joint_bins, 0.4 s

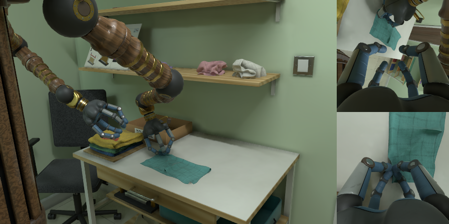R joints 6 58 -95 63 51 -94 -70, 671 -31 20, 0 -42 -91, -70 64 -30, 9, tips 0 -17 172, 10 -1 169, 1 12 171, -12 -2 170. L joints 59 81 -142 136 -23 -34 -50, 474 56 197, 47 -67 -57, 81 7 58, 54, tips 0 37 179, 37 0 179, 0 -37 179, -37 0 179. Torso joints 452. Base. Camera -358 -874 617, 76 59 -28, 61 -79 -4

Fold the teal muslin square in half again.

127 127 128 128 128 128 129 38 128 118 137 147 128 141 128 149 142 106 128 142 128 128 128 128 128 128 128 71 128 128 128 128 128 128 128 128 128 128 128 128 128 128 128 128
